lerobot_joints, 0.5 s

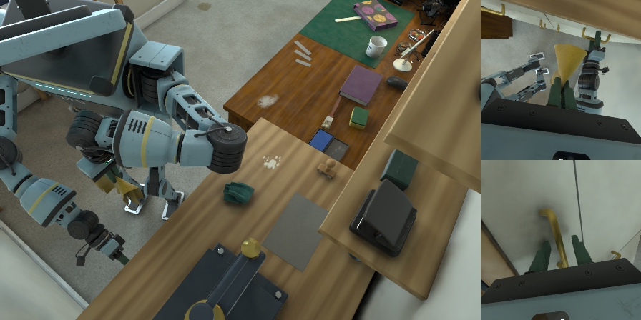R joints 95 -14 -116 55 -140 9 -44, 509 264 741, 30 76 -58, -21 -54 -82, 41. L joints 130 55 -83 135 109 -98 149, 343 214 1039, 0 0 -100, 93 -37 0, 4. Torso joints 409. Base. Camera 683 623 1827, -52 -9 -85, -24 97 4
{"right_j1.pos": 94.6, "right_j2.pos": -13.7, "right_j3.pos": -116.3, "right_j4.pos": 55.5, "right_j5.pos": -139.5, "right_j6.pos": 9.1, "right_j7.pos": -43.8, "right_grip.pos": 38, "left_j1.pos": 130.3, "left_j2.pos": 55.3, "left_j3.pos": -82.5, "left_j4.pos": 134.8, "left_j5.pos": 109.3, "left_j6.pos": -97.7, "left_j7.pos": 149.4, "left_grip.pos": 3, "t1.pos": 409.1, "forward.pos": 0.0, "left.pos": 0.0, "turn_left.pos": 0.0}

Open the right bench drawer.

{"right_j1.pos": 94.6, "right_j2.pos": -13.9, "right_j3.pos": -116.5, "right_j4.pos": 55.2, "right_j5.pos": -139.3, "right_j6.pos": 9.0, "right_j7.pos": -43.8, "right_grip.pos": 1, "left_j1.pos": 130.3, "left_j2.pos": 55.3, "left_j3.pos": -82.5, "left_j4.pos": 134.8, "left_j5.pos": 109.3, "left_j6.pos": -97.6, "left_j7.pos": 149.3, "left_grip.pos": 0, "t1.pos": 409.2, "forward.pos": -0.3, "left.pos": 0.0, "turn_left.pos": 0.0}
